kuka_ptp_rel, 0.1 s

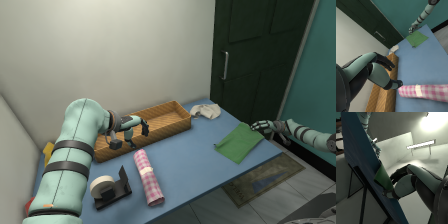R joints 42 18 29 33 149 -126 -77, 549 -224 773, 38 85 -35, -6 40 91, 27, tips 13 19 105, 18 60 105, 4 59 106. L joints 45 82 -19 94 140 -80 -19, 520 335 1000, 8 -15 -99, -49 85 -17, 39, tips 13 -13 104, 18 -65 105, 3 -66 105. Torso joints 197. Base. Camera 98 397 1370, 77 -30 -56, -42 -91 -8

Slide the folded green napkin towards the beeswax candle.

R: PTP_REL {A1 -0.21, A2 -0.10, A3 -0.04, A4 0.57, A5 0.01, A6 0.15, A7 0.24}
R: GRIP(17.3)
R: SET_thumb({thumb_x 0.0, thumb_y 1.6, thumb_z 0.0})
R: SET_index({index_x 0.0, index_y -1.6, index_z 0.0})
R: SET_middle({middle_x 0.0, middle_y -1.9, middle_z 0.0})
L: GRIP(39.3)
